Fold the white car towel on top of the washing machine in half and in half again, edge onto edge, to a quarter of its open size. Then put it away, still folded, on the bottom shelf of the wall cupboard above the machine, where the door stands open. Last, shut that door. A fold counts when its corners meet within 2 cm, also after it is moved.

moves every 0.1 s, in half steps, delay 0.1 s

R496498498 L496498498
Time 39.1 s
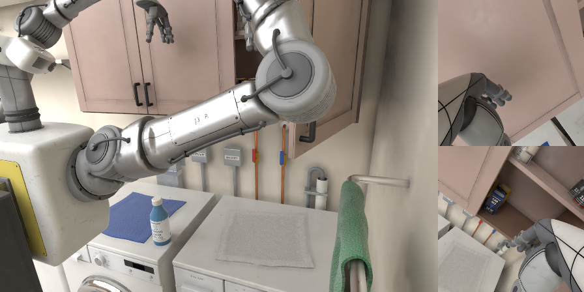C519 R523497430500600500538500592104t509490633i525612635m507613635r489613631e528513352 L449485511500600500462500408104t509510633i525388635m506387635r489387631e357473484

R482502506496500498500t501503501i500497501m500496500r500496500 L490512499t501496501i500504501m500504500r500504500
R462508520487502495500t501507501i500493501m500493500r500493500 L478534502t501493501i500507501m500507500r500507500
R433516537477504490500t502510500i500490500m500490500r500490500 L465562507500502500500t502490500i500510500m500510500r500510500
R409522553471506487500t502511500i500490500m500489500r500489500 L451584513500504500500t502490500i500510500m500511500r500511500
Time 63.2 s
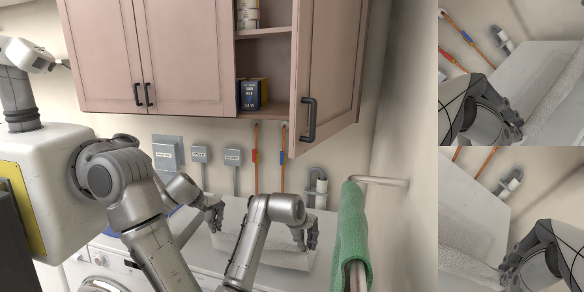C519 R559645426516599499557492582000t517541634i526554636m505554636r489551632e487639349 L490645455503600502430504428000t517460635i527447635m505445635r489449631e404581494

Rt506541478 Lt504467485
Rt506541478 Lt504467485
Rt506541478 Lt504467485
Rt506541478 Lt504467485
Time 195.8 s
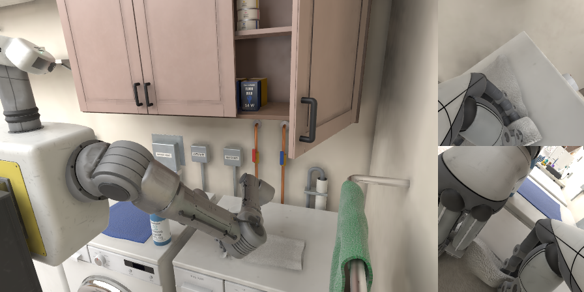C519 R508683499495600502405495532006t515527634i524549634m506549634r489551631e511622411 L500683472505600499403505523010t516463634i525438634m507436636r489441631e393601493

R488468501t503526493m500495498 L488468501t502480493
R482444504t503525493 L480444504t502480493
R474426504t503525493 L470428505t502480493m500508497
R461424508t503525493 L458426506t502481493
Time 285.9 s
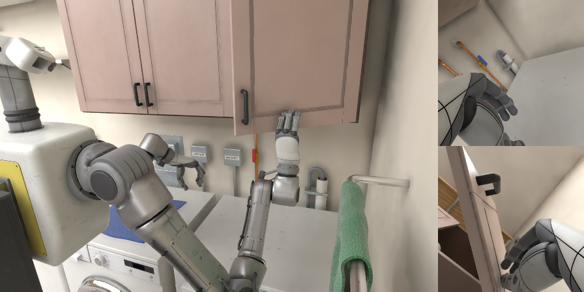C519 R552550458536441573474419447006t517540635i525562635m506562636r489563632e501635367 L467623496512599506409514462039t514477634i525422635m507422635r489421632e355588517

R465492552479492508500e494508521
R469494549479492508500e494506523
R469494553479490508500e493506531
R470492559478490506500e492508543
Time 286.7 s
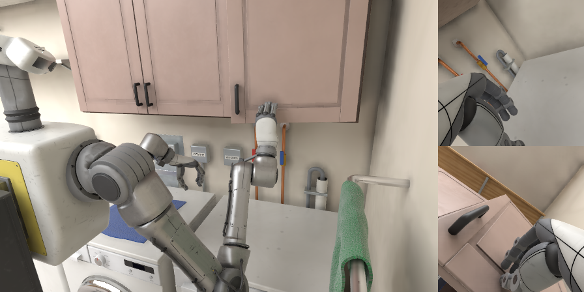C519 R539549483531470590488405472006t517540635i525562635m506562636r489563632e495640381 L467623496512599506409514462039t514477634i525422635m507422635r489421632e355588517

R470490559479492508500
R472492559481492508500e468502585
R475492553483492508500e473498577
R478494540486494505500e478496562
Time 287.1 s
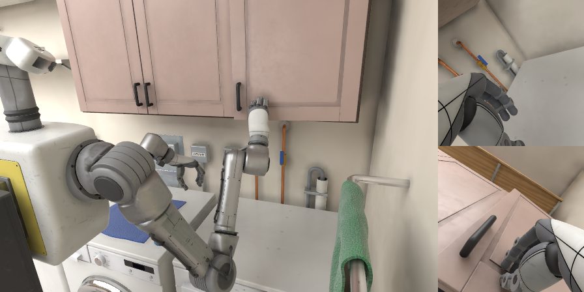C519 R534548496527484595495401485006t517540635i525562635m506562636r489563632e488642398 L467623496513599506409514462039t514477634i525422635m507422635r489421632e356588517

R486496521
hold
hold
R498496496
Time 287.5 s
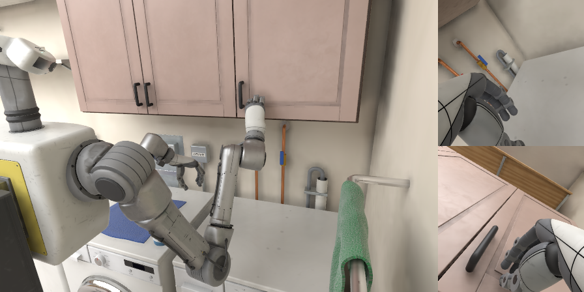C519 R532548500525489596497401490006t517540635i525562635m506562636r489563632e485641406 L467623496513599506409514462039t514477634i525422635m507422635r489421632e356588517

hold
hold
R496498500
R498496502
hold
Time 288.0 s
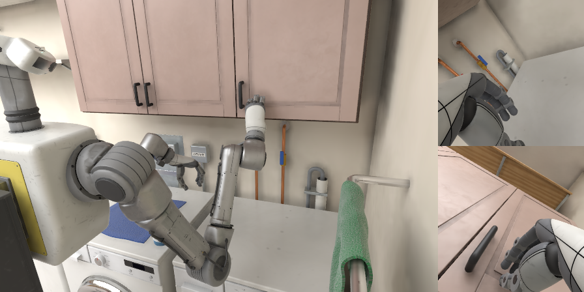C519 R532548500525489596497401490006t517540635i525562635m506562636r489563632e485641406 L467623496513599506409514462039t514477634i525422635m507422635r489421632e356588517

hold
R498498498
hold
R495498494498500500500t500498500i500502500m500502500r500501500
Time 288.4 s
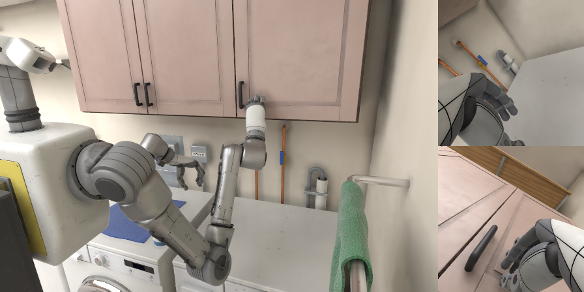C519 R532548501525489596497401490006t517540635i525562635m506562636r489563632e485641406 L467623496513599506409514462039t514477634i525422635m507422635r489421632e356588517

R488502479494500501500t499494500i500505500m500505500r500505500
R482508460490502503500t499491500i500508500m500508500r500508500
R474514438486504503500t498489500i500510500m500510500r500510500
R469516425484506504500t498489500i500511500m500511500r500511500e468522461
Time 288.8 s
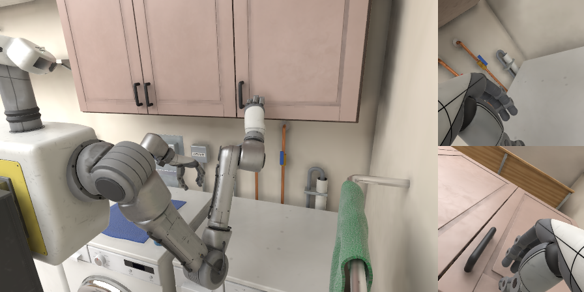C519 R530550495526494596499400495018t516533635i525568635m506568636r489568632e483642405 L467623496512599506409514462039t514477634i525422635m507422635r489421632e356588517

R468516421484504504500t499491500i500509500m500509500r500509500e477520448
R471516428484504506500e481516450
R477514444488504505500
R484508461492502503500e499506466
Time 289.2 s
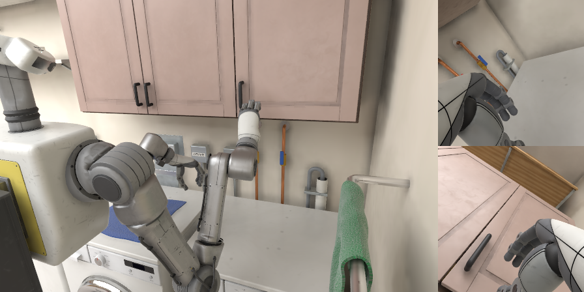C519 R525554480530506595502400506039t514523635i525578635m506578636r489579632e477647395 L467623496513599506409514462039t514477634i525422635m507422635r489421632e356588517

R490502483496500500500e508502477
R495500494e507498491
hold
hold
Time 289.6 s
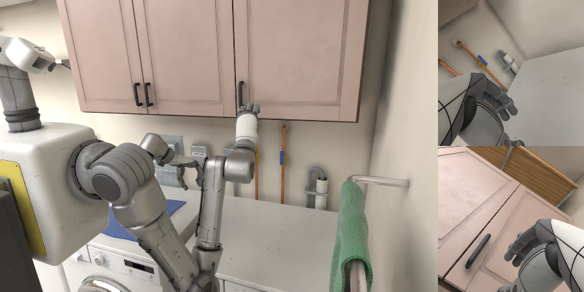C519 R524555477530509595503400508039t514523635i525578635m506578636r489579632e477648390 L467623496513599506409514462039t514477634i525422635m507422635r489421632e356588517

hold
hold
hold
hold
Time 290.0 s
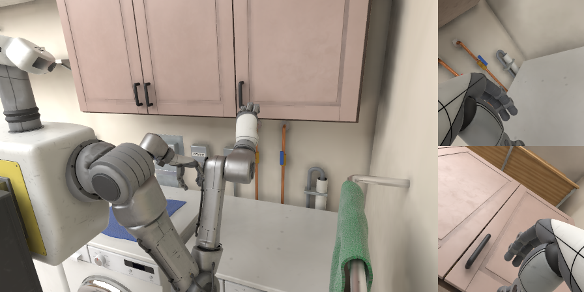C519 R524555477530509595502400508039t514523635i525578635m506578636r489579632e477648390 L467623496513599506409514462039t514477634i525422635m507422635r489421632e356588517

hold
hold
hold
hold
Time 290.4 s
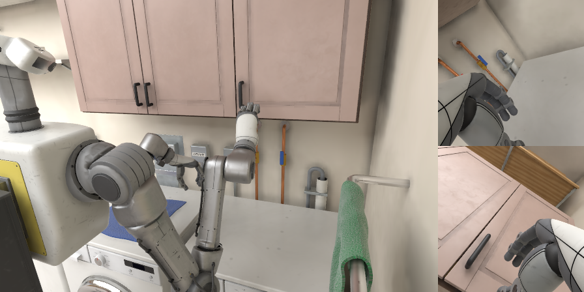C519 R524555477530509595502400508039t514523635i525578635m506578636r489579632e477648390 L467623496513599506409514462039t514477634i525422635m507422635r489421632e356588517

done
